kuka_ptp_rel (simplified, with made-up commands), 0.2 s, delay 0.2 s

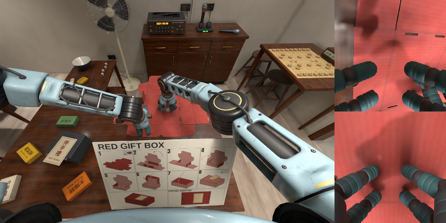R joints 78 -11 -112 28 97 -65 -51, 593 0 21, 12 0 -99, -3 100 0, 24, tips 18 -20 131, 19 21 131, -19 19 131, -19 -19 131. L joints 105 33 -128 118 61 -56 -75, 453 107 83, 37 -4 -93, 92 16 36, 26, tips 19 21 110, 19 -21 109, -19 -21 109, -19 21 109. Torso joints 713. Base. Head 0 53. Camera 121 1 606, 61 0 -79, 0 -100 0

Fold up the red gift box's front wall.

R: PTP_REL {A1 0.20, A2 0.31, A3 -0.01, A4 0.60, A5 -0.02, A6 0.01, A7 0.26}
R: GRIP(48.6)
L: PTP_REL {A1 -3.37, A2 0.00, A3 0.55, A4 -1.25, A5 -2.77, A6 -0.53, A7 0.44}
L: GRIP(26.1)
